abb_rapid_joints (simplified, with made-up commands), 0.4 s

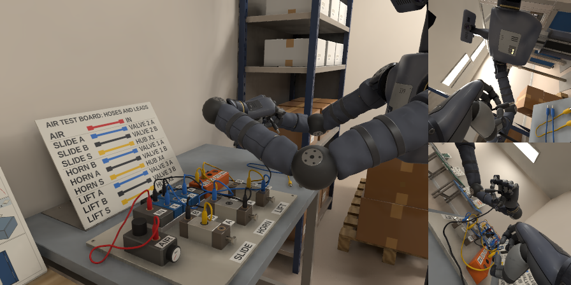R joints 44 35 -35 82 120 -65 -83, 577 -96 975, 23 65 -72, -11 75 65, 14, tips 17 26 107, 18 67 108, 6 44 74, -10 40 66, -21 39 60. L joints 61 13 -47 69 136 -102 -107, 449 -35 1059, -33 -75 -58, 80 10 -59, 1, tips 17 -35 106, 18 -56 109, 7 -45 62, -10 -43 56, -22 -41 51. Torso joints 677. Base. Camera 448 938 1251, 18 -95 -25, -98 -19 0
T_ROB_R: MoveAbsJ [43.7,35.3,-34.5,81.8,119.9,-65.0,-83.0], v10, fine, tool0;
T_ROB_R: g_MoveTo 14.2;
T_ROB_R: Set_thumb [17.3,26.2,106.5];
T_ROB_R: Set_index [17.6,67.1,107.7];
T_ROB_R: Set_middle [6.5,43.9,74.0];
T_ROB_R: Set_ring [-9.7,40.3,66.0];
T_ROB_R: Set_little [-21.0,39.4,59.5];
T_ROB_L: MoveAbsJ [61.2,12.9,-47.1,69.3,136.5,-101.5,-106.9], v10, fine, tool0;
T_ROB_L: g_MoveTo 0.7;
T_ROB_L: Set_thumb [17.4,-34.8,106.3];
T_ROB_L: Set_index [18.5,-55.7,108.6];
T_ROB_L: Set_middle [6.7,-45.3,62.3];
T_ROB_L: Set_ring [-10.0,-43.0,55.9];
T_ROB_L: Set_little [-21.6,-41.5,50.9];
Set_torso [676.8];
Set_base [0.0,0.0,0.0];

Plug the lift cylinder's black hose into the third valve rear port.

T_ROB_R: MoveAbsJ [50.5,36.8,-42.3,80.9,107.6,-59.2,-65.2], v100, fine, tool0;
T_ROB_R: Set_thumb [17.2,26.0,106.6];
T_ROB_R: Set_middle [6.5,43.5,73.6];
T_ROB_R: Set_ring [-9.7,40.3,65.2];
T_ROB_R: Set_little [-21.6,39.4,59.1];
T_ROB_L: g_MoveTo 0.0;
T_ROB_L: Set_thumb [18.7,-47.0,100.1];
T_ROB_L: Set_index [21.4,-43.3,101.0];
T_ROB_L: Set_middle [6.7,-44.8,62.7];
T_ROB_L: Set_ring [-10.1,-42.7,55.8];
T_ROB_L: Set_little [-21.2,-41.5,50.9];
